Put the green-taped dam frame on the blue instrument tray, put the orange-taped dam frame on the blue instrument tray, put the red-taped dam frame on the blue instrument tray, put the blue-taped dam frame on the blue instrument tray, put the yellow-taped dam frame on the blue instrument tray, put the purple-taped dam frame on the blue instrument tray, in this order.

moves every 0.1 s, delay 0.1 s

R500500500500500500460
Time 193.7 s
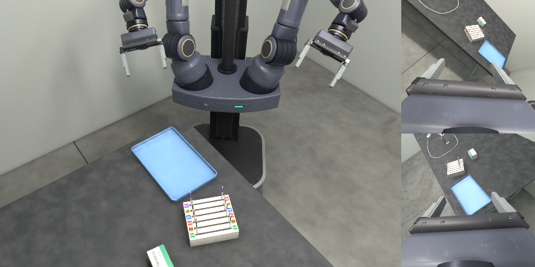C547 R459673483520563425402516487110e479624598 L588669470449563441414466538110e599623580

R499502496500500500460
R499505489500500501460
R498510478501499501500
R497516467502499502460
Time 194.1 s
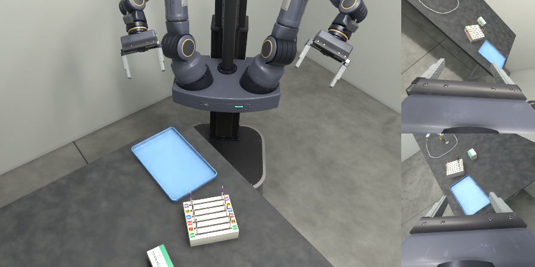C547 R458674480520563425402515487093e477623596 L588669470449563441414466538110e599623580

R497520458502499502460
R500521453502499502460
R503521451502499503471
R505521451502500503500 L500499501
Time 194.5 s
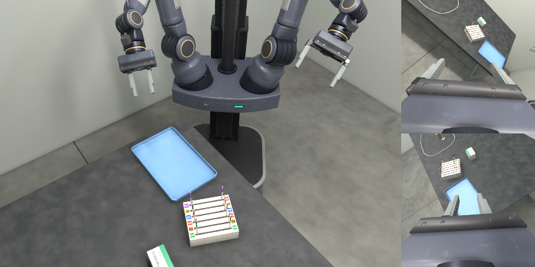C547 R458683463520567428402513486035e464620580 L588669470449563441414466537110e599623580

R507518455501500502500
R508512465501500502500
R508508471
R508508473500499501500e488508469
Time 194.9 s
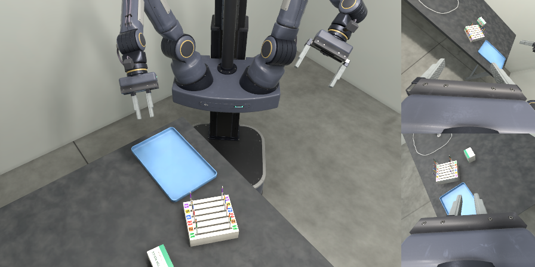C547 R460690446518569430402510485028e446624562 L588669470449563441414466537110e599623580

R509509473501499501500e500504468
R511508473501499502500e509501468
R511507474501500502500e512501469
R513508470501500502500e515502466
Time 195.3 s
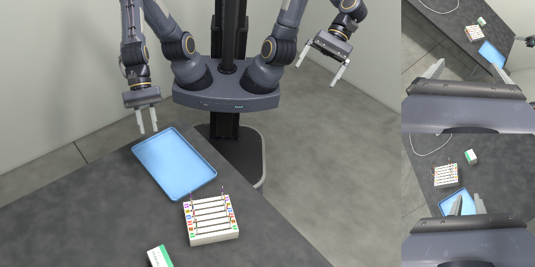C547 R464694434517571431402509484028e444626549 L588669470449563441414466537110e599623580

R518511462501499502500e520505458
R524512456502499502500e526508453
R527511455502499503500e530511452
R528509456e531514455
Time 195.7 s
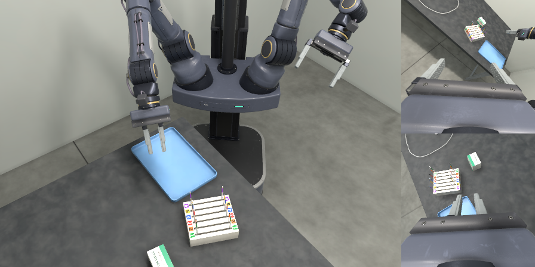C547 R472698417516573434402507483028e452628532 L588669469449563441414466537110e599623580

R528509457501500502500e532518457
R529510456502499502500e533523456
R529510455502499503500e533528457
R528510454e533534457
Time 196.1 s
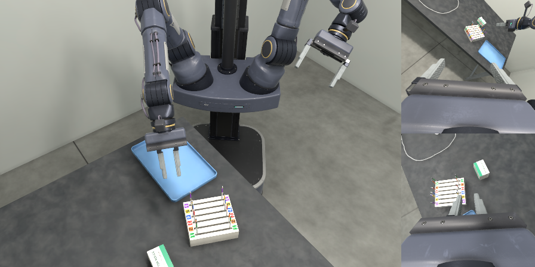C547 R483703398514576436402504482028e465635513 L588669470449563441414466537110e599623580

R528510455501500502500e533541458
R526512458501499502500e532548460
R524516462501499502500e529554463
R519518471501499501500e522552470
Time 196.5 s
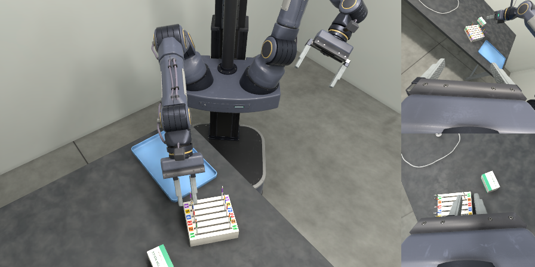C547 R494708380513578438402501481028e478652496 L588669470449563441414466537110e599623580

R510516484
R504512493
R500506498
R499502500
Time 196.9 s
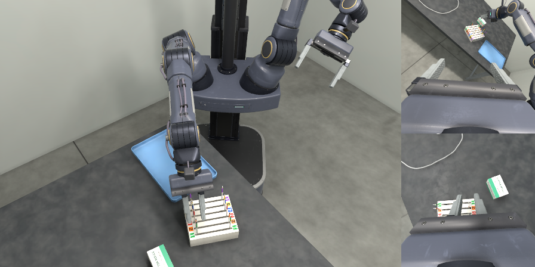C547 R499714373512579439402500481028e484667487 L588669470449563441414466537110e599623580

hold
hold
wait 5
R499498502
hold
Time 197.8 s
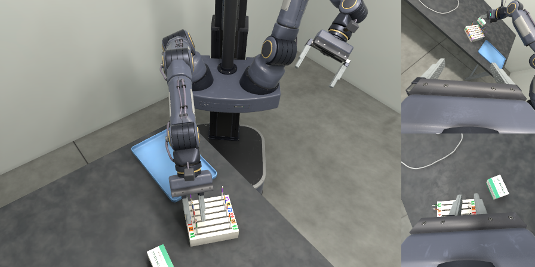C547 R498715373512578439402501481028e484667487 L588669470449563441414466537110e599623580

hold
hold
R500505502500500501500
R501511502
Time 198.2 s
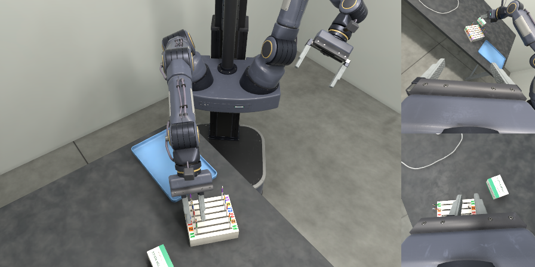C547 R498715373512578439402500481028e484667487 L588669470449563441414466537110e599623580

R501514502
R500513501501500500472
R500508501
R500503501
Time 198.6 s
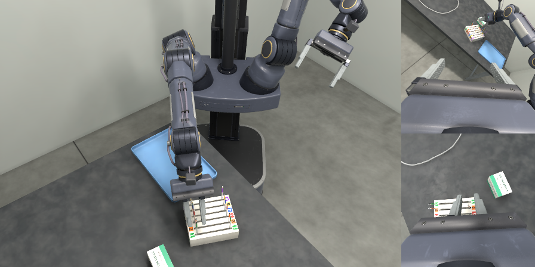C547 R499720373512579440402500481028e484667487 L588669470449563441414466537110e599623580

hold
hold
hold
hold
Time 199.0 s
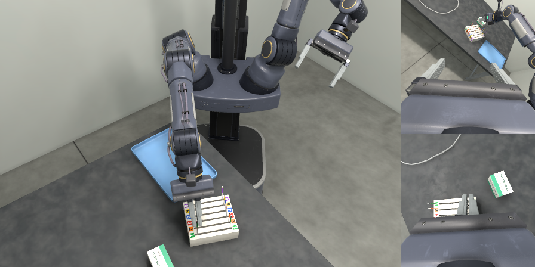C547 R499721373512579440402500481004e485668486 L588669470449563441414466537110e599623580

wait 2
R499491502
R499481502
R500466502499500500500
R500456502498500500500
R500446502495500499500
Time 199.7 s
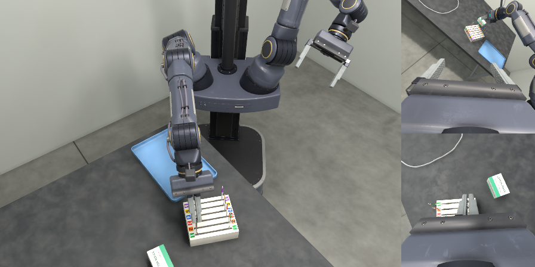C547 R499714373512579440402500481003e485667487 L588669470449563441414466537110e599623580

R499443504493500498500
R496450513492498498500
R493462522492496498500e489449533
R490473533493495497500e483447540
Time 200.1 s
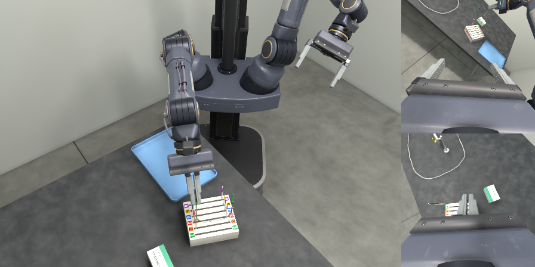C547 R498693375513573433402500480003e483657492 L588669469449563441414466537110e599623580

R487488541495494498500e474454542
R486500547495492498500e466461543
R486507551495490497500e460469542
R485513553495490497500e454478540
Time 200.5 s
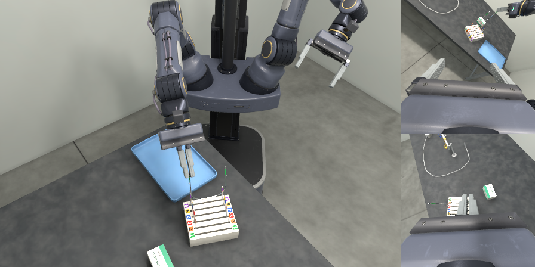C547 R494686391522566428404500471003e474636510 L588669470449563441414466538110e599623580

R486520552495489497500
R487528549495488497500
R490536541495488497500
R492541534495488497500e448519508
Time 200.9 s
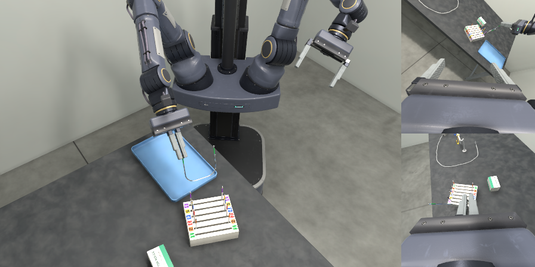C547 R489693411535559427410501457003e454630526 L588669470449563441414466538110e599623580

R494543526495489498500
R495542520495491498500
R497533513496493498500
R499521507
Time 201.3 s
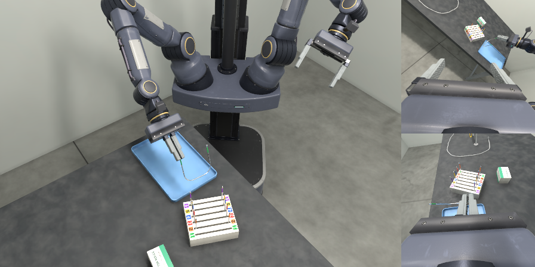C547 R486711423547553429417500445003e433641527 L588669470449563441414466538110e599623580

R500510504499498499500
R500504502499499500500
hold
hold
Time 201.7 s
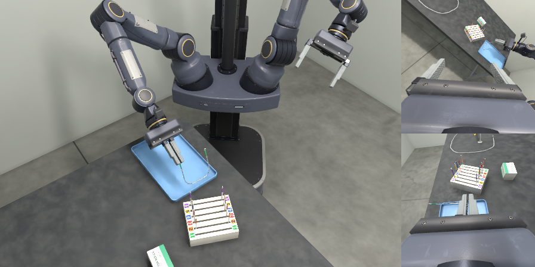C547 R486717425551550430419500441003e425649526 L588669470449563441414466538110e599623580

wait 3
R501499501
hold
hold
R501501501500500500509
R499506503
R497512506500499499500
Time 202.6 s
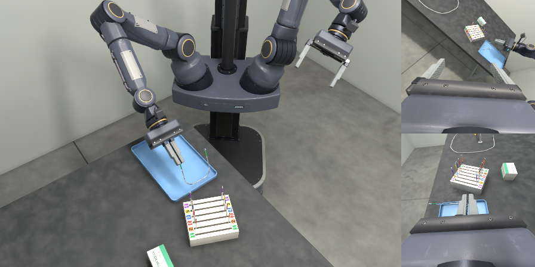C547 R486717425551550430419499441003e425649526 L588669470449563441414466537110e599623580

R493516511501499500500
R489517515503499501509
R487518518505500503509
R486521519506500505509
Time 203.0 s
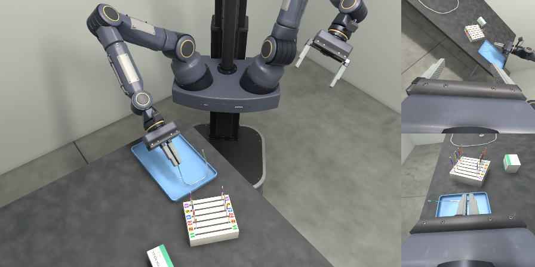C547 R483724429551552432420501440005e421652527 L588669470449563441414466538110e599623580

R488524517508500506509
R490526516509499507500
R491526513510500508509
R493526510510500508500
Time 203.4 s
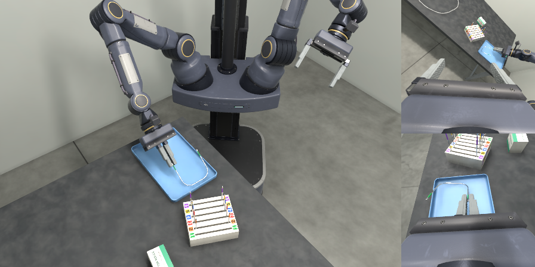C547 R478734436546564439420500440005e424648528 L588669470449563441414466537110e599623580

R495520507508500507500
R497513504506500505511
R498506503
hold
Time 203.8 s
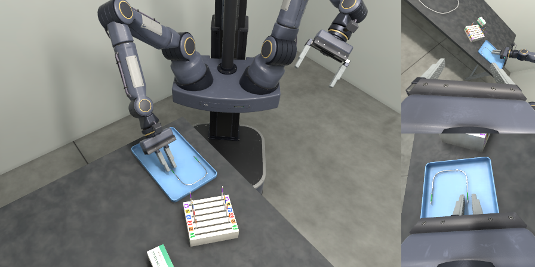C547 R476742438541574446420500440016e433644523 L588669470449563441414466537110e599623580

R500501502501500501500
hold
hold
hold
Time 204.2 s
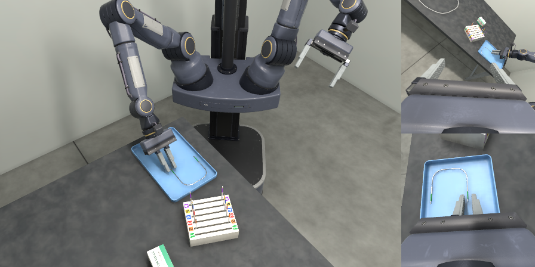C547 R476743438540575447420500440016e434643522 L588669470449563441414466537110e599623580

R500491501
R500482500500500500512
R502470496500502500500
R504462490500503500500
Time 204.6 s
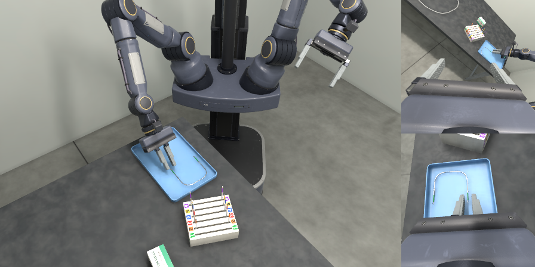C547 R476738438540575447420500440017e436641523 L588669470449563441414466537110e599623580

R508459479501505501500
R511461469502508501500
R514466462502510501500
R515470458502511501500
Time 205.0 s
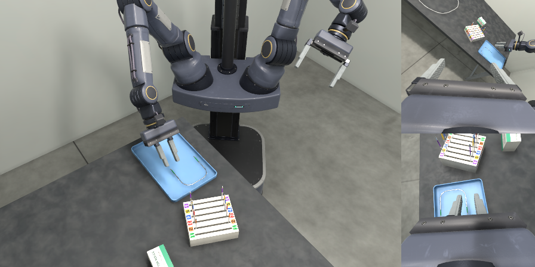C547 R479722428535576445415501448028e449633525 L588669470449563441414466537110e599623580

R517476455502511501500
R517481453502511502500
R518486452502511502500e539516469
R518490451502511501500
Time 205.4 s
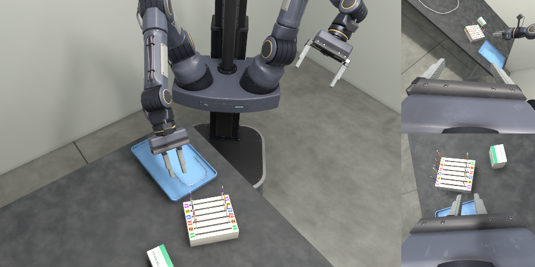C547 R486713409524579443408501461028e467633515 L588669470449563441414466537110e599623580

R517495450502511501500
R517498451502510501500
R517501453501509501500
R515503459500507501500
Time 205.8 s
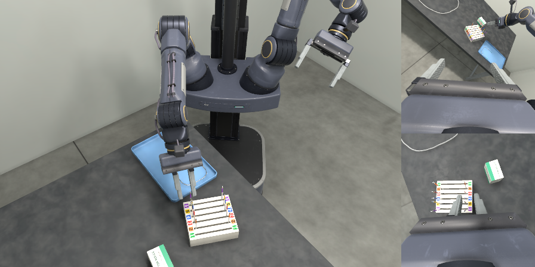C547 R493712388515581444403501475028e481646500 L588669469449563441414466537110e599623580

R511505470500504500500
R506504482500502500500
R503502491
R501501496
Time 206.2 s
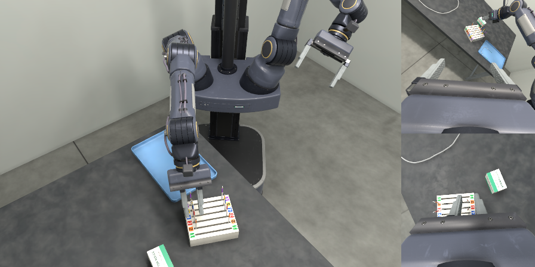C547 R497714377511582444402500481028e487663489 L588669470449563441414466537110e599623580

hold
hold
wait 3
R499498501
hold
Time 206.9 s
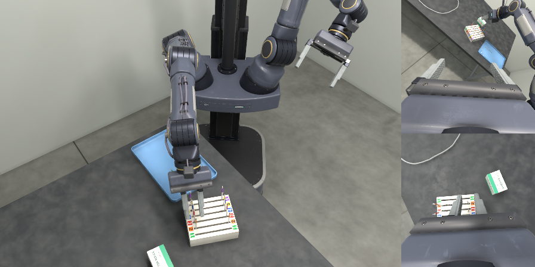C547 R497714376511582443402500481028e487666488 L588669470449563441414466537110e599623580

R498499502
hold
hold
R501506501
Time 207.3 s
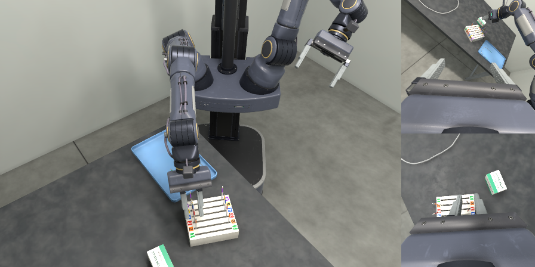C547 R497714376511582443402500481028e487665488 L588669470449563441414466537110e599623580

R501513501
R501518501
R500515501500500500472
R500510501
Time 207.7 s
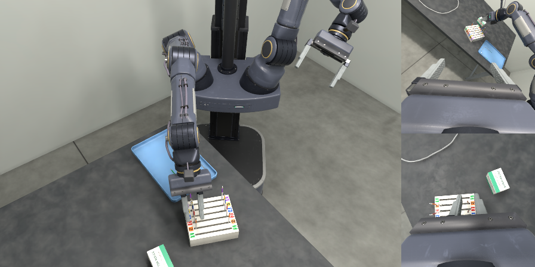C547 R497718376511582443402500481028e487666488 L588669470449563441414466537110e599623580

R499504501
hold
hold
hold
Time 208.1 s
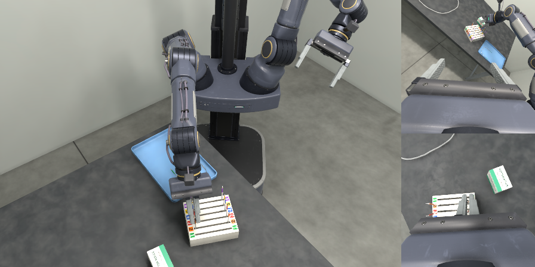C547 R498721376511582443402500481004e488666487 L588669470449563441414466537110e599623580

R500500501
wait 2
R499492501
R499482501
R500465500499500500500
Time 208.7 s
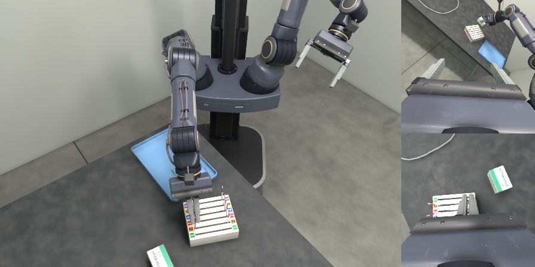C547 R498721376511582444402500481004e487666487 L588669470449563441414466537110e599623580

R500454499498500499500
R500446499494500499500
R499444500491500498500
R497453508490498497500
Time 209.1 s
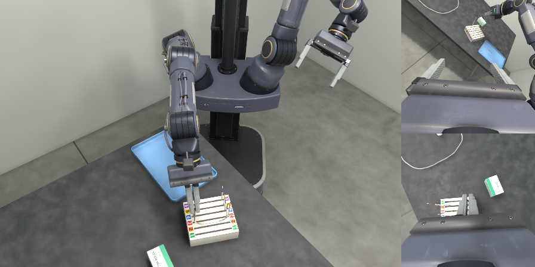C547 R498704375512580441402500481003e487664488 L588669469449563441414466537110e599623580

R493467518491497497500
R490477525492495498500
R488488534494494498500
R485500542495492498500
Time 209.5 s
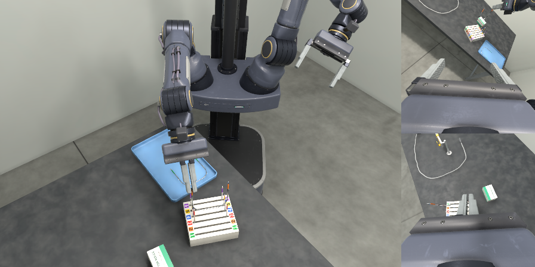C547 R496688381517570431403500477003e483646500 L588669470449563441414466538110e599623580

R483507549495491497500
R482510553495491497500
R482515552496490497500
R483520551495489497500
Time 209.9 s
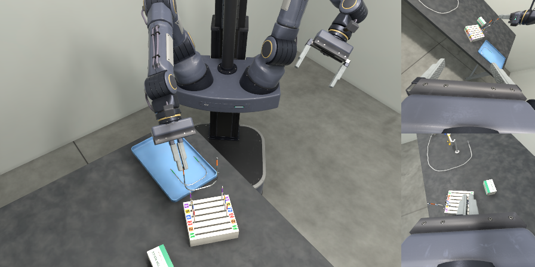C547 R489690400527564428406501466003e468631518 L588669470449563441414466538110e599623580

R484528548495488497500
R487534543494488497500e448510519
R490540534495489497500
R492543528495490498500
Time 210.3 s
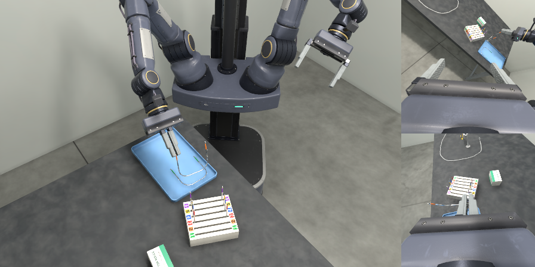C547 R484700419541557428413501451003e447631529 L588669470449563441414466538110e599623580

R495535518496492498500
R497525511496494498500
R499514506
R500506503499498500500
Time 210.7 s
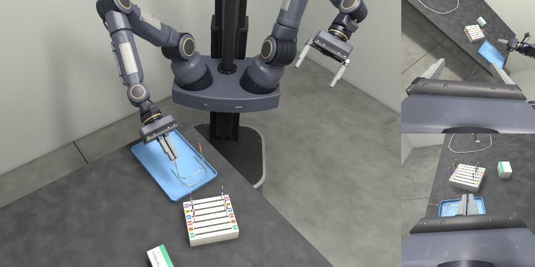C547 R481715427550551430419500442003e429642530 L588669469449563441414466538110e599623580

hold
R500500501
hold
hold
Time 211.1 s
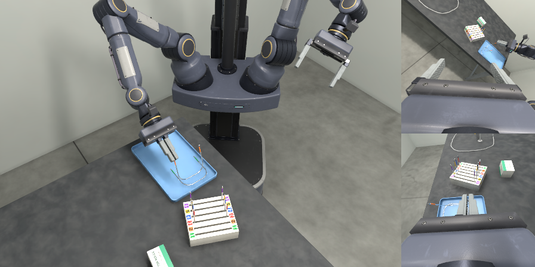C547 R481717428551550431420500440003e427644529 L588669470449563441414466537110e599623580

hold
hold
hold
R501500500
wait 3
R499505504500500500509
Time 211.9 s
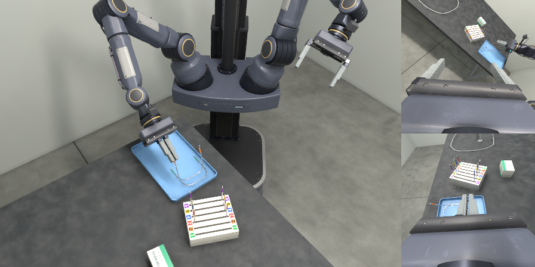C547 R481717428551551431420500440003e427644529 L588669470449563441414466537110e599623580

R496512507
R492516512501500500500
R488517517502500501500
R486518520504500503509
